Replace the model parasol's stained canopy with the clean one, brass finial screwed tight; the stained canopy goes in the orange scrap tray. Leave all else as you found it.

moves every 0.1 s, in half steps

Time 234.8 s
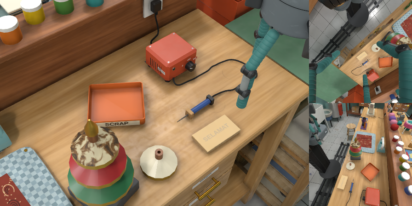C552 R546611346500600499422499437128e565555294

R500500500500500500460
R494502500500504500460
R482504501500512500460
R461510503500520500460
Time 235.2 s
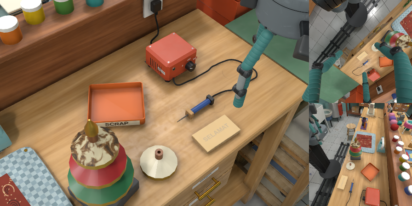C552 R543611346500600499419499442111e564555294

R437516506500524500460
R416522506500526500460
R406526507500530500460
R402526506501532502465
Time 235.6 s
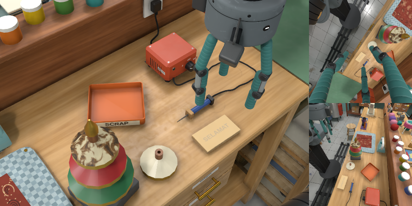C552 R525616347501600499408500461075e556555299

R400526506501532502500
R400526508501534502500
R398528509501536502500
R400528508501536502500
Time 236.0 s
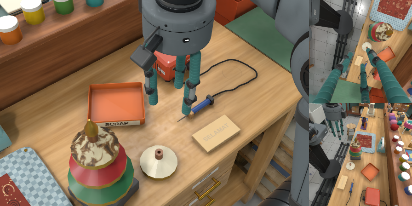C552 R504622349501600498401501486054e544556306

R400528506501534502500
R400528508502534501500
R400528508503534503500
R404528507501532504500
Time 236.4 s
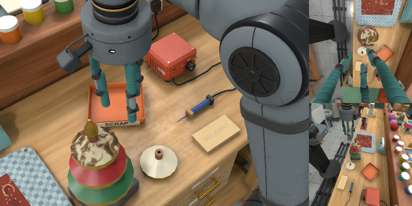C552 R482629350501600498401501511054e528559312

R412528507501528502500
R425524507502526501500
R442522507502524501500
R464518504501518502500
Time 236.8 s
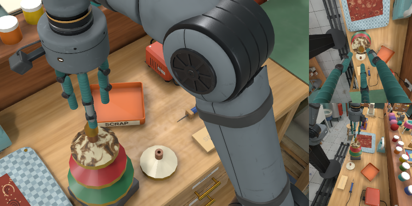C552 R468634351501600499405501530054e515562316

R484512503501510504500
R497508503
Re506504505
R500500500500500500500
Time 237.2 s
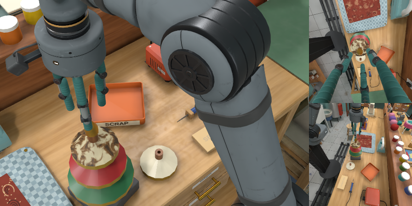C552 R466635351500600499405500533054e514563317

hold
R500500500500500500485
R502506499
R503514497
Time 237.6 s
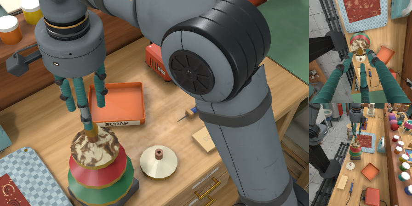C552 R467636351500600499406500533046e514564317

R503530495
R501548498
R500554500
R500546500
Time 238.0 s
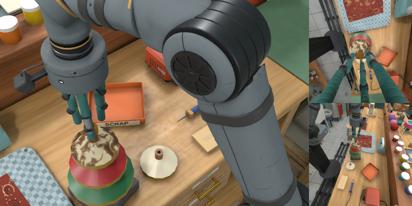C552 R467646351500600499405501533039e515564318

R500532500500500500500
R500522500
R500514500
hold
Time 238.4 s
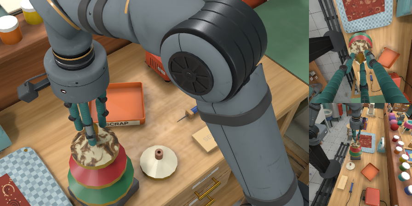C552 R467651351501600499405501533039e514565318

hold
R500498500500500500480
hold
hold
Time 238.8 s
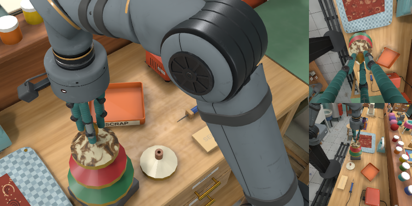C552 R467650351501600499405501533027e514565318

hold
hold
hold
hold
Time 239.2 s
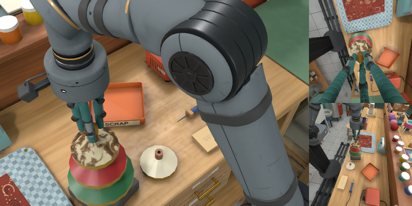C552 R467650351501600499406501533026e514565318

R500500500500500500490
hold
hold
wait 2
R500500500500458500500
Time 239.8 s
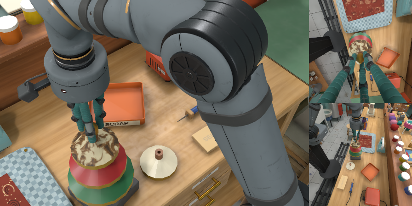C552 R467650351500600499406501533026e514565318

R500500500500416500500
R500500500500400500500
R500500500500400500500
R500500500500400500500
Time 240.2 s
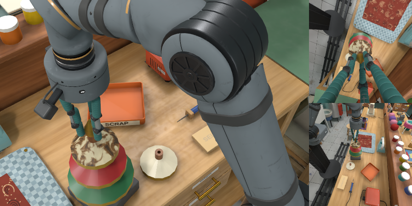C552 R467650351500600499406500466026e514565318

R500500500500400500500
R500500500500400500500
R500500500500400500500
R501500502500400500500
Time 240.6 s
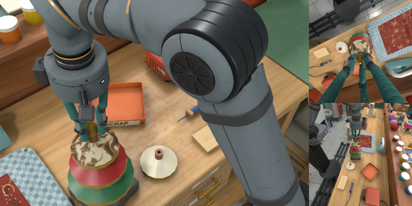C552 R467650351500600499455499411026e514565318

R501500502500400500500
R501500502500400500500
R500500500500400500500e503506503
R500500500500400500500
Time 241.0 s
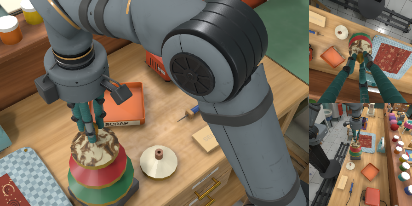C552 R467650351501600499528499404026e515566319

R500500500500400500500
R500500500500400500500
R500500500500400500500
R500500500501400502500
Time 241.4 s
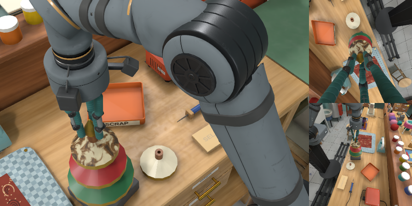C552 R467650351501600499586499449026e515566319

R500500500499400502500
R500500500498398501500
R500500500500406500510
R500500500501442502500
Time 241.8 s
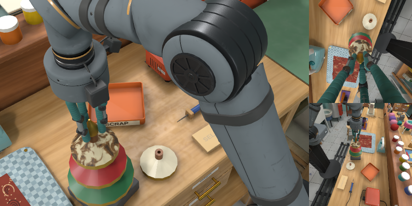C552 R467650351501600499598499520026e514566319

hold
hold
R500500500500500500500
R498500501
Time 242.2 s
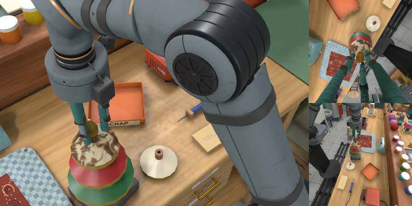C552 R467650351500600499596500529036e515566319

hold
hold
hold
R500500500500546500500
R500500500500590500500
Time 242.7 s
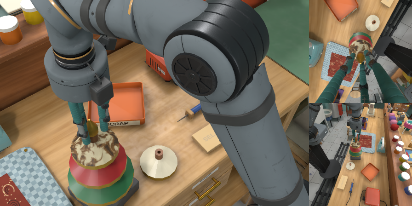C552 R467650351500600499599500516036e515566319

R500500500500608500500e501506504
R500500500499608498500
R502500501500608500500
R500500500500610500500
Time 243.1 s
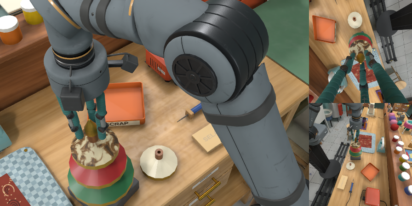C552 R467650351501600499580499440036e515566319

R499500498498610501500
R500500500500608500500
R500500500500608500500
R500500500500608500500
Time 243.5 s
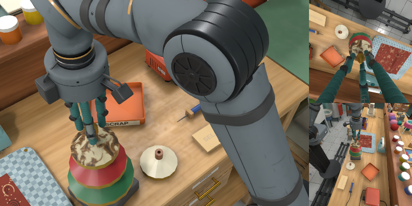C552 R467650351500600499510499401036e515566319

R500500500500608500500
R500500500500608500500
R500500500499610498500
R500500500499610498500e501504502
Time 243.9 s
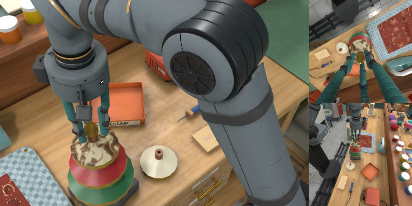C552 R467650351501600499434499424036e514565319

R500500500500608500500
R502500499500608500500
R500500500500608500500
R498500501500608500500
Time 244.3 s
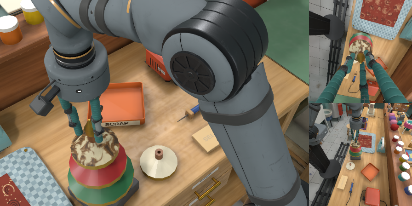C552 R467650351501600498400501496036e514565319

R500500500500608500500
R502500499500608500500
R500500500502610499500
R498500501502610499500
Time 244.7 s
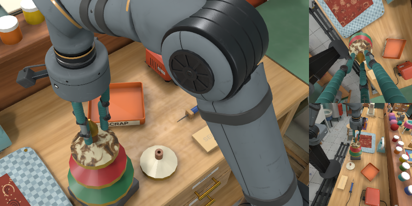C552 R467650351500600499429501570036e514565318

R500500500499608498500e501502502
R500500500500608500500
R500500500500608500500
R499500498500608500500
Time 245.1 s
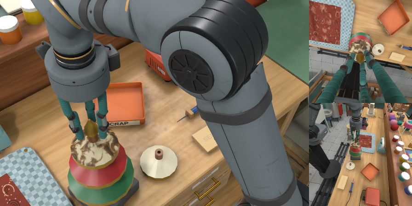C552 R467650351500600499502501600036e514564318

R500500500500608500500
R500500500500602500500
R500500500499564498500
R500500500499522498500
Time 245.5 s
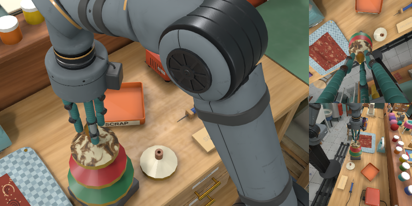C552 R467650351500600499565501576036e513564318

hold
R500500500500500500483
hold
hold
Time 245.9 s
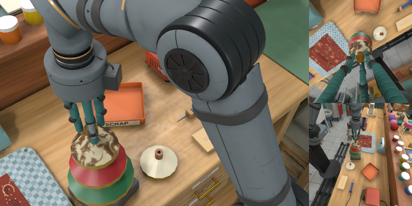C552 R467650351501600499566501575033e513564318

hold
hold
hold
hold
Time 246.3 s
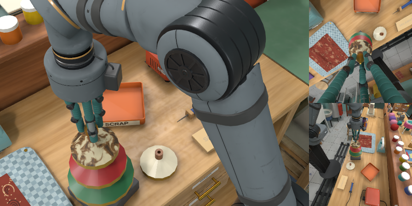C552 R467650351501600499566501575027e513564318

R500500500500500500490
hold
hold
hold
hold
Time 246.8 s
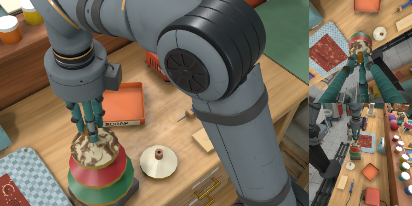C552 R467650351501600499566501575026e513564318

R500500500500454500500
R500500500500408500500
R500500500501392502500
R500500500501392502500e507508504
